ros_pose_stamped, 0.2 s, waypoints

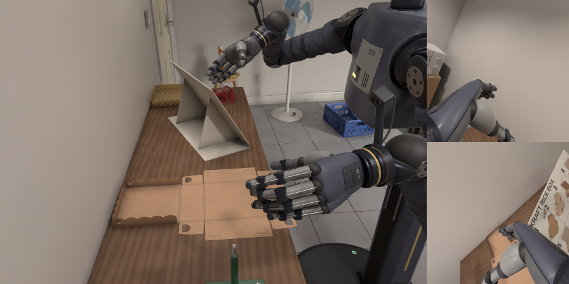R 482 -69 359, 36 86 -36, 78 -49 -38, 96, tips 15 -12 123, 21 106 124, 4 106 125, -13 107 122, -28 104 102. L 432 423 341, 90 -34 -29, -42 -86 -29, 95, tips 15 12 123, 20 -106 124, 4 -91 124, -13 -98 122, -28 -101 104. Base. Camera 498 826 636, 3 -87 -50, -100 -1 -5
right_pose: {position: {x: 0.4821, y: -0.0695, z: 0.3593}, orientation: {x: -0.768, y: -0.303, z: -0.395, w: 0.403}}
right_gripper: {position: 0.0960}
right_thumb: {thumb_x: 0.0149, thumb_y: -0.0120, thumb_z: 0.1231}
right_index: {index_x: 0.0211, index_y: 0.1056, index_z: 0.1242}
right_middle: {middle_x: 0.0039, middle_y: 0.1063, middle_z: 0.1253}
right_ring: {ring_x: -0.0125, ring_y: 0.1067, ring_z: 0.1216}
right_little: {little_x: -0.0282, little_y: 0.1043, little_z: 0.1022}
left_pose: {position: {x: 0.4320, y: 0.4226, z: 0.3414}, orientation: {x: 0.759, y: -0.262, z: 0.596, w: 0.017}}
left_gripper: {position: 0.0955}
left_thumb: {thumb_x: 0.0150, thumb_y: 0.0120, thumb_z: 0.1231}
left_index: {index_x: 0.0197, index_y: -0.1057, index_z: 0.1242}
left_middle: {middle_x: 0.0040, middle_y: -0.0913, middle_z: 0.1242}
left_ring: {ring_x: -0.0125, ring_y: -0.0979, ring_z: 0.1225}
left_little: {little_x: -0.0280, little_y: -0.1009, little_z: 0.1039}
base: {forward: 0.0000, left: 0.0000, turn_left: 0.000}

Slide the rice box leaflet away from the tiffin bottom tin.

left_pose: {position: {x: 0.4319, y: 0.4226, z: 0.3415}, orientation: {x: 0.759, y: -0.262, z: 0.596, w: 0.017}}
left_gripper: {position: 0.0713}
left_index: {index_x: 0.0161, index_y: -0.1056, index_z: 0.1242}
left_middle: {middle_x: 0.0062, middle_y: -0.0447, middle_z: 0.0792}
left_ring: {ring_x: -0.0101, ring_y: -0.0401, ring_z: 0.0785}
left_little: {little_x: -0.0214, little_y: -0.0409, little_z: 0.0824}
